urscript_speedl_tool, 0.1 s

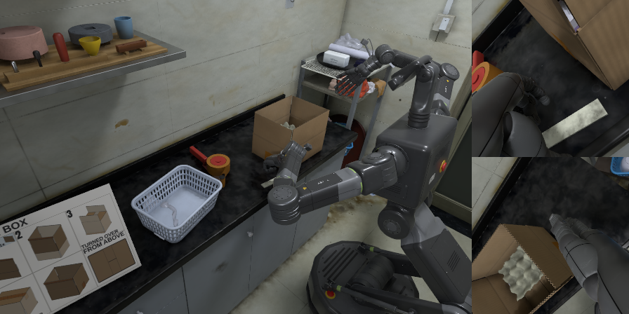R 495 593 1386, -83 39 -40, 0 72 70, 30, tips 55 104 74, 27 144 97, 4 154 102, -18 145 97, -40 123 85. L 187 895 1078, -1 100 0, 58 1 -82, 49, tips 15 -2 124, 15 -88 123, 6 -43 74, -10 -41 67, -21 -39 60. Base. Camera 934, 1 60 80, 100 -2 0

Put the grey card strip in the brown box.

speedl(in_tool([0.000, 0.000, 0.000, 0.00, 0.00, 0.00]), a=5) # right
rq_move(176) # right
set_thumb([0.000, 0.000, 0.000]) # right
set_index([0.000, 0.000, 0.000]) # right
set_middle([0.000, 0.000, 0.000]) # right
set_ring([0.000, 0.000, 0.000]) # right
set_little([0.000, 0.000, 0.000]) # right
speedl(in_tool([0.003, 0.002, 0.040, 0.00, 0.00, 0.00]), a=5) # left
rq_move(163) # left
set_thumb([0.006, -0.043, -0.066]) # left
set_index([0.000, 0.015, -0.027]) # left
set_middle([0.000, 0.000, 0.000]) # left
set_ring([0.000, 0.000, 0.000]) # left
set_little([0.000, 0.000, 0.000]) # left
set_base([0.000, 0.000, 0.00])
